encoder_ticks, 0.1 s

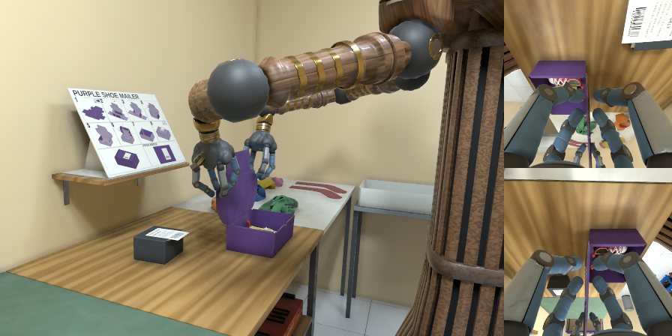R joints 57 84 -104 112 93 -62 -84, 615 -170 212, -1 37 -93, -72 64 27, 32, tips 0 -27 177, 24 0 176, 0 25 176, -25 0 176. L joints 57 76 -98 113 86 -69 -79, 612 148 213, 0 -38 -93, 70 67 -27, 32, tips 0 26 177, 24 0 176, 0 -25 176, -25 0 176. Torso joints 397. Base. Camera 80 1184 471, 37 -91 -16, -92 -38 3
2694,3008,866,3319,3110,1345,1092,32,0,-27,177,24,0,176,0,25,176,-25,0,176,2694,2916,931,3337,3029,1259,1152,32,0,26,177,24,0,176,0,-25,176,-25,0,176,397,0,0,2048

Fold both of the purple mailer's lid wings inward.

2689,2999,860,3317,3098,1351,1097,35,0,-27,179,24,0,179,0,26,179,-26,0,179,2691,2908,924,3334,3017,1264,1154,35,0,26,179,24,0,179,0,-26,179,-26,0,179,397,0,0,2048
